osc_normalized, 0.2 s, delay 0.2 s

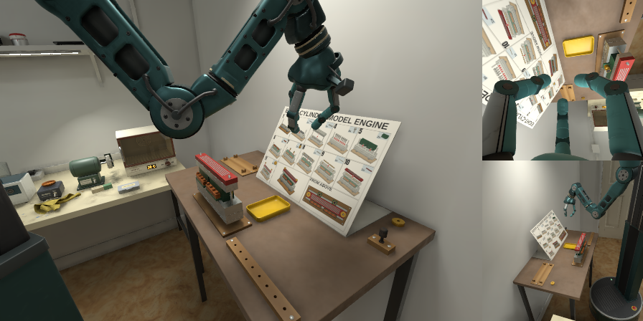R 358 -343 281, 28 21 -94, -21 97 15, 41, tips 0 -29 152, 25 14 152, -25 15 152. Base. Camera -160 -418 395, 85 39 -37, 39 -92 -7

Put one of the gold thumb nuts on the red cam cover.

[0.028, -0.304, 0.113, 0.054, -0.109, -0.211, 0.43, 0.000, 0.000, 0.000, 0.000, 0.000, 0.000, 0.000, 0.000, 0.000, 0.000, 0.000, 0.000]
